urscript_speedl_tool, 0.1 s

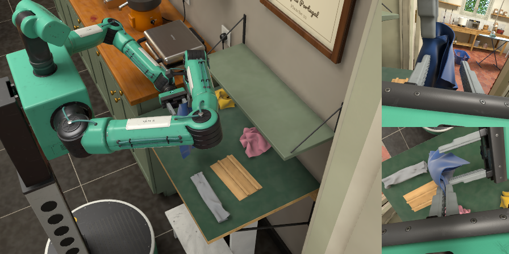R -62 1164 1238, -14 99 -4, -25 0 97, 3. L -101 1214 1242, 37 -4 -93, -93 -1 -37, 52. Base. Camera 1504, -4 72 69, 100 5 0

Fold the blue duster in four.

speedl(in_tool([0.000, 0.000, 0.000, 0.00, 0.00, 0.00]), a=5) # right
rq_move(247) # right
speedl(in_tool([0.000, 0.000, 0.000, 0.00, 0.00, 0.00]), a=5) # left
rq_move(133) # left
set_base([0.000, 0.000, 0.00])
